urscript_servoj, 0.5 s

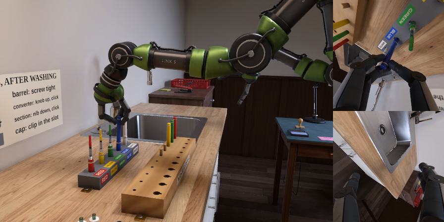R joints 20 -22 137 0 -109 2, 393 -339 201, 67 -27 -70, 64 -27 72, 126, tips 0 -75 146, 12 74 147, -12 74 147. L joints 4 32 62 6 -62 -141, 721 188 142, 3 -50 -87, 81 51 -27, 0, tips 0 7 143, 12 -15 148, -12 0 144. Torso joints 830. Base. Camera 306 1034 365, 27 -94 -20, -96 -28 2
servoj([0.3543, -0.3870, 2.3865, 0.0012, -1.8952, 0.0329]) # right
rq_move(0) # right
set_thumb([0.000, -0.075, 0.146]) # right
set_index([0.012, 0.074, 0.147]) # right
set_middle([-0.012, 0.074, 0.147]) # right
servoj([0.0717, 0.5659, 1.0858, 0.0995, -1.0813, -2.4540]) # left
rq_move(255) # left
set_thumb([0.000, 0.007, 0.143]) # left
set_index([0.012, -0.015, 0.148]) # left
set_middle([-0.012, 0.000, 0.144]) # left
set_torso([0.830])
set_base([0.000, 0.000, 0.0000])

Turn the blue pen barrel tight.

servoj([0.3528, -0.3876, 2.3872, 0.0008, -1.8950, 0.0342]) # right
servoj([0.0793, 0.5609, 1.0946, 0.0906, -1.0799, -2.4376]) # left
rq_move(246) # left
set_thumb([0.000, 0.011, 0.143]) # left
set_index([0.012, -0.019, 0.148]) # left
set_middle([-0.012, -0.005, 0.144]) # left
set_base([0.000, 0.000, 0.0001])
